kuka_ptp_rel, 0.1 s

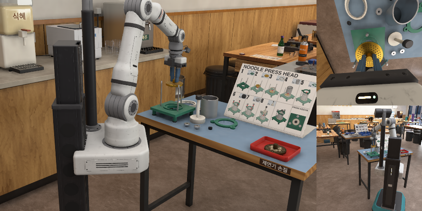R joints -53 12 108 0 61 11, 334 368 195, 0 0 -100, 67 -74 0, 19. Torso joints 392. Base. Camera 49 -1415 656, 11 94 -32, 99 -11 3

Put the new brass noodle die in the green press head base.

PTP_REL {A1 -0.05, A2 1.57, A3 1.83, A4 0.00, A5 -3.41, A6 0.04}
GRIP(0.0)
